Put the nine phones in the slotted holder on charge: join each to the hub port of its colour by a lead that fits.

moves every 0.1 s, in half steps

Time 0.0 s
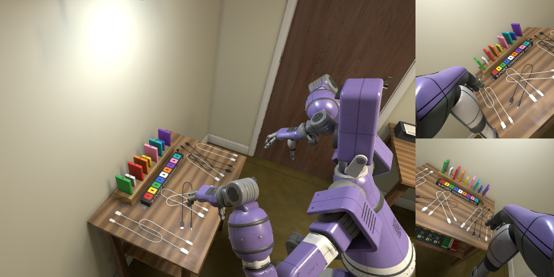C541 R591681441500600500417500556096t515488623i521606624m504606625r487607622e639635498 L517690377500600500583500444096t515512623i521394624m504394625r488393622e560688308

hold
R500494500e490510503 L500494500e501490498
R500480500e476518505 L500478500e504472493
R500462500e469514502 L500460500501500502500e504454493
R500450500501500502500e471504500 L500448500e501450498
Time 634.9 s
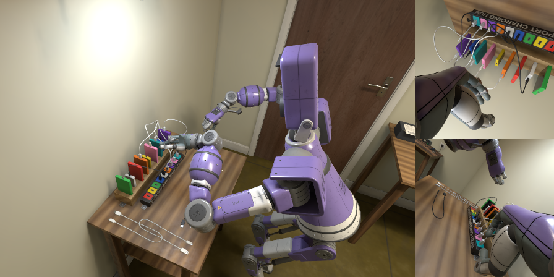C541 R521723515472594479441466427014t517527606i517567608m507544574r490540566e619675546 L469687446402509485508443418026t515474625i524433625m507433625r490460566e511690368

R538510481522452481500 L506490461529514448500t500499500i500501500m500501500r500500499
R540508480522452483500 L506492461529514448500t500497499i500501500m500501500
R540510480522452481500 L505494459529514446500t501483495i499509498m499509498r500500498
R539508483522454483500 L505494459529514446500t500501501i500501501m500501501r500500501
R533508484518460484500 L505496457529514446500t500495499i500503499m500503499r500500501
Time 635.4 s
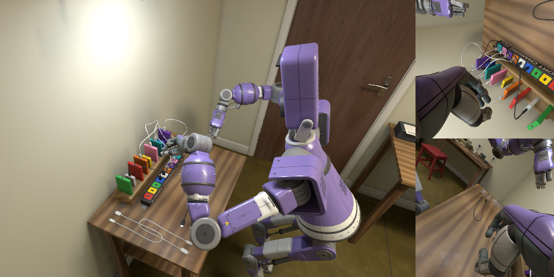C541 R532726511493599491473489404014t517527606i517567608m507544574r490540566e611673546 L471687437416554505476470408012t516464623i523437625m506437624r490460565e515686351

R525506487515468487500 L508508448527514447500t499509503i501497501m500497502
R520506488512476490500 L513524436523514448500
R510502493507486494500 L521550426511512459500
L530570421499510475500
L536584419489508489500
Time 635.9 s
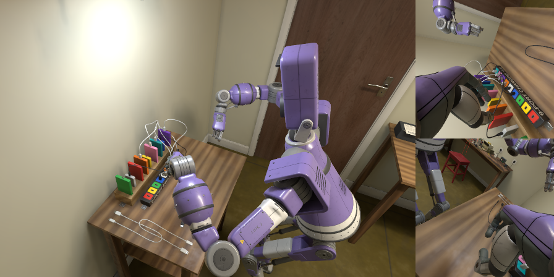C541 R535727509499600497487497401014t517527606i517567608m507544574r490540566e607673545 L476696422439577519461492408019t515470624i524436625m506436626r490460566e526685332

L537588423483506499500
L534586428482504501500
L532578435484504500500
L526564445485504500500
L520546459490502501500
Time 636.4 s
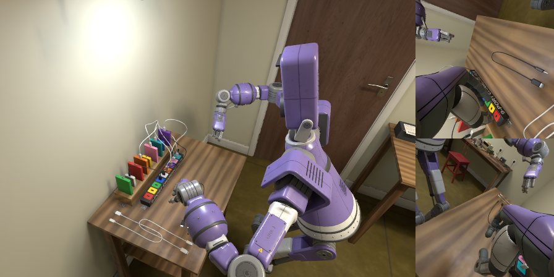C541 R535727509499600497487497401014t517527606i517567608m507544574r490540566e607673545 L485718403439579511457479412019t515470625i524436625m506436626r490460566e540676317

L511526478
hold
hold
hold
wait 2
B500502500
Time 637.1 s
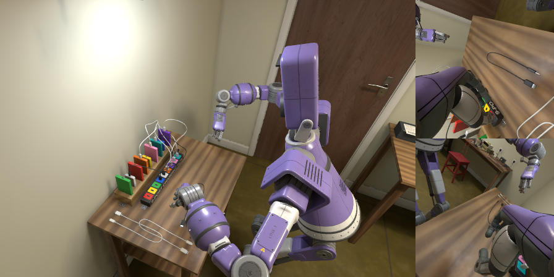C541 R535727509500600497487497401014t517527606i517567608m507544574r490540566e607673545 L486720401439579510457478413019t515470625i524436625m506436626r490460566e542674315

B500505500
B500510500
B500514500
B500518500
B500521500
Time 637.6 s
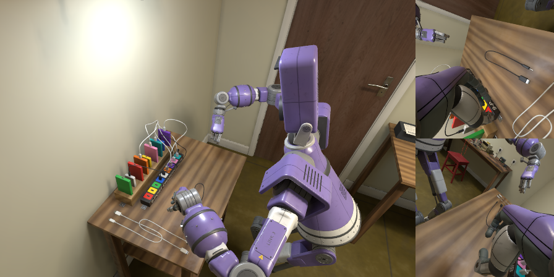C541 R533727503499600497487497401014t517527606i517567608m507544574r490540566e605673541 L484720395439579510457478413019t515470625i524436625m506436626r490460566e540674310

B500524500
B500527500
B500530500
B500534500
B500536500
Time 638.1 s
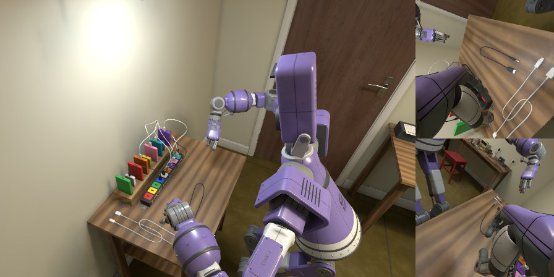C541 R527727489499600497487497401014t517527606i517567608m507544574r490540566e599673527 L478720382439579510457478413019t515470625i524436625m506436626r490460566e534674297

B500538500
B500539500
B500540500
B500541499
B500542499
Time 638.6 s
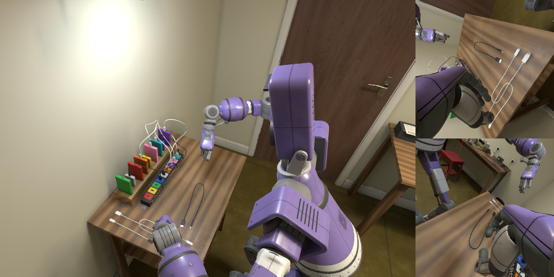C541 R519727471499600497487497401014t517527606i517567608m507544574r490540566e592673509 L470720363439579510457478413019t515470625i524436625m506436626r490460566e526674278

B500541500
B500541500
B500540500
B500538500
B500537500
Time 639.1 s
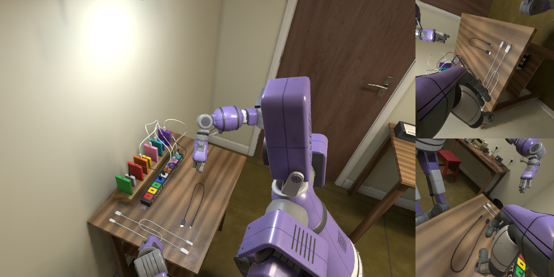C541 R511727452500600497487497401014t517527606i517567608m507544574r490540566e584673490 L462720344439579510457478413019t515470625i524436625m506436626r490460566e518674260

B500535500
B500533500
B500530500
B500527500
B500523500
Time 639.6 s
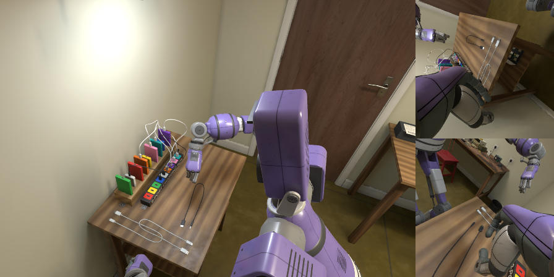C541 R505727437500600497487497401014t517527606i517567608m507544574r490540566e577673475 L456720330439579510457478413019t515470625i524436625m506436626r490460566e512674244

B500520500
B500516500
B500513500
B500508500
B500504500
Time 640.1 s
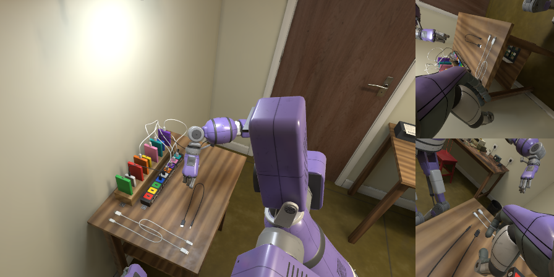C541 R503727431500600497487497401014t517527606i517567608m507544574r490540566e574673468 L453720323439579510457478413019t515470625i524436625m506436626r490460566e509674237

hold
hold
hold
hold
R500502492500488500500 L493504483
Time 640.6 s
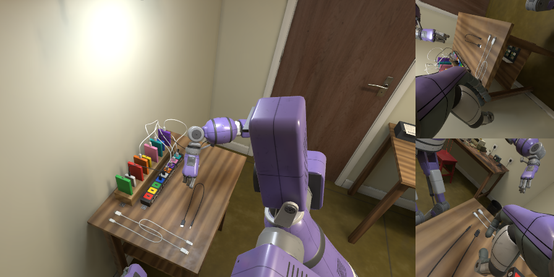C541 R503727431500600497487497401014t517527606i517567608m507544574r490540566e574673468 L453720323439579510457478413019t515470625i524436625m506436626r490460566e509674237

R499506482500476500500 L486508464
R500510469500462500500 L478512444
R499514461500450500500 L473516435
R499516452500440500500 L474514439
R499516452500440500500 L481512453
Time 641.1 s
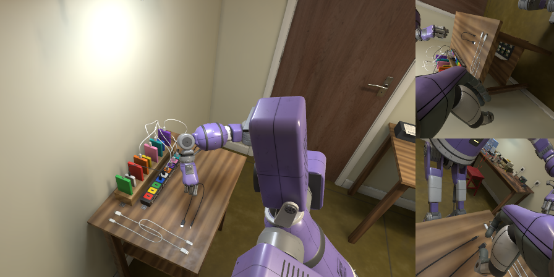C541 R503730422501600496528496404014t517527606i517567608m507544574r490540566e564676464 L448723309439579510457478413019t515470625i524436625m506436626r490460566e513663233

R499516452500438500500e432506473 L490506474
R499516452500438500500 L497502490
R499514451502438499500
R498514449502436499500
R499516451500436500500
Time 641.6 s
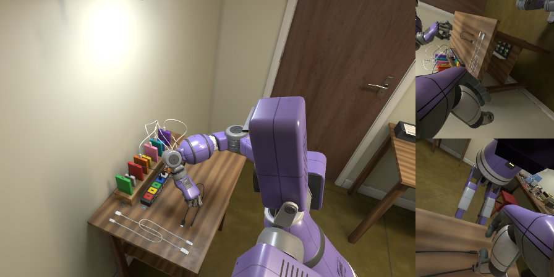C541 R502734410502600498574497433014t517527606i517567608m507544574r490540566e547679456 L447724307439579510457478413019t515470625i524436625m506436626r490460566e514660233

R499516451500438500500
R501514452500438500500e444498456
R500512450500438500500e441480454
R499508452500438500500e441472452
R499508452500436500500e444482447
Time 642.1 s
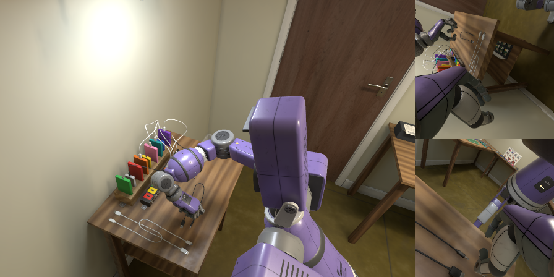C541 R502737397503600499598496482014t517527606i517567608m507544574r490540566e532677444 L447724307439579510457478413019t515470625i524436625m506436626r490460566e514660233

R499508452500436500500e451492445
R499506452500438500500e458498445
R499506452500438500500e462498444
R500504454500438500500
R502504454500438500500
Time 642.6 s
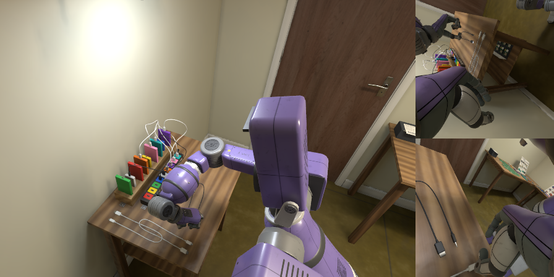C541 R502738386504600501593496537014t517527606i517567608m507544574r490540566e521676430 L447724307439579510457478413019t515470625i524436625m506436626r490460566e514660233

R501506452500436500500
R501506452500438500500
R500510454501440502500e475494447
R499528452501442502500
R500548454500446500500e487526446
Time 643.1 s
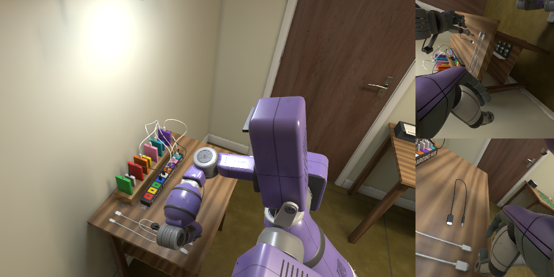C541 R502743373502600503560496580014t517527606i517567608m507544574r490540566e515676416 L447724307439579510457478413019t515470625i524436625m506436626r490460566e514660233

R500554463500458500500e498546455
R501550473500474500500e506552469
R500530485498488501500e506534486
hold
hold
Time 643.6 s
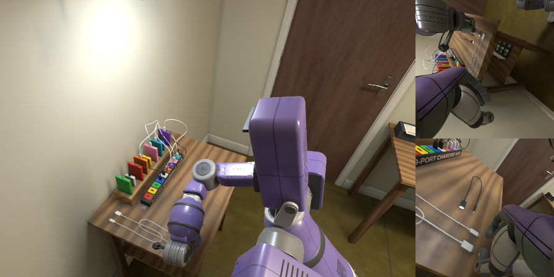C541 R502751369502600503546497589014t517527606i517567608m507544574r490540566e515685409 L447724307439579510457478413019t515470625i524436625m506436626r490460566e514660233

hold
R500500500
R500504500
R493520504e505516496
R487536506502500501500e511530495
R485544506e510534491
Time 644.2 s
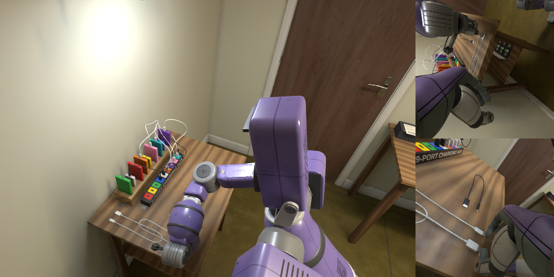C541 R501756369501600503546496589014t517527606i517567608m507544574r490540566e516688408 L447724307439579510457478413019t515470625i524436625m506436626r490460566e514660233

R488542503e510532491
R491530496e509526489
R492518488e506520484
R492514488e504514484
R496512493
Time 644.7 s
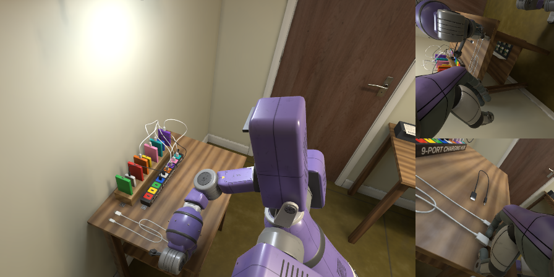C541 R499762368501600504546496589014t517527606i517567608m507544574r490540566e518694405 L447724307439579510457478413019t515470625i524436625m506436626r490460566e514660233

R497508497
hold
Rt500500501
hold
Rt500502501i500497500
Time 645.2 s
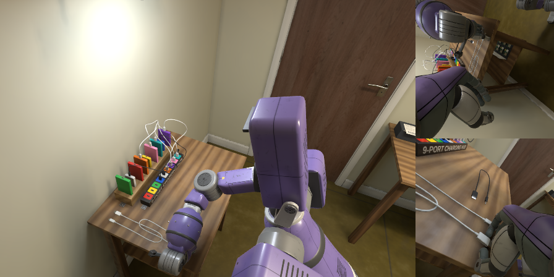C541 R498763368501600504546496589013t517527606i517567608m507544574r490540566e518694404 L447724307439579510457478413019t515470625i524436625m506436626r490460566e514660233

R502504499t500504500i500495500
hold
Rt500504500i500495500
R501504502i500495501
R501506502
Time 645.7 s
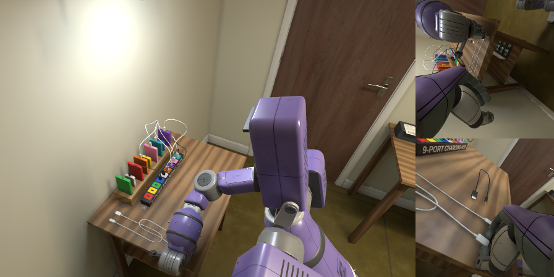C541 R498763368501600504546496589006t517531606i518560608m507544574r490540566e518694404 L447724307439579510457478413019t515470625i524436625m506436626r490460566e514660233

R501508502t500499500i500499499
R500510500t501504498i501495497m500500498r500501498
Rt502509496i502491495m500500497r500500497
Rt502510496i502490495m500500497r500500497
Rt502510496i502488495m500500497r500500497
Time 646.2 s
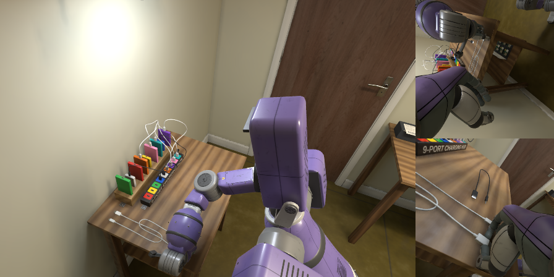C541 R498763367501600504546496589005t517533605i519560607m507544571r490540563e518695404 L447724307439579510457478413019t515470625i524436625m506436626r490460566e514660233

Rm500500497r500500497
Rm500500497r500500497
hold
Rm500500497r500501497
R501506502t502512494i503486493m500500497
R501492502t502513494m500500497r500501498
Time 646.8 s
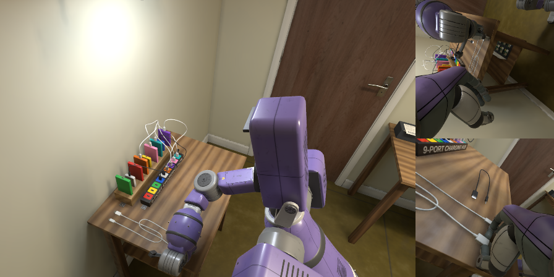C541 R498763367501600504546496589004t517533605i520560607m507544566r490541558e518695404 L447724307439579510457478413019t515470625i524436625m506436626r490460566e514660233

R501476504500504500500i502485492m500500497r500501498
R499464502500512500500t502513493m500501498e490474509
R496460501500520500500r500501499e488468508
R492464502499534498500t502514492e490472507
R491466505499548498500e494480510
